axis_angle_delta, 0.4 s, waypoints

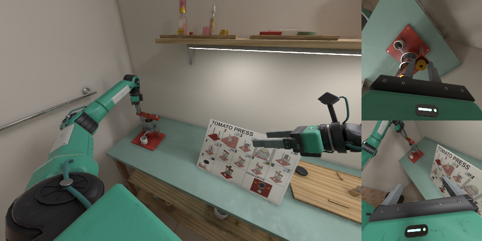R 510 -16 385, 13 81 -58, 91 -33 -25, 110. L 570 711 217, 0 0 -100, 69 72 0, 34. Base. Camera 128 51 658, 67 45 -58, 56 -83 0

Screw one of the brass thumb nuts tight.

left position: 0.0 -0.1 -0.1; rotation: -0.01 0.00 1.00 6.2
base: 0.0 0.0 0.0
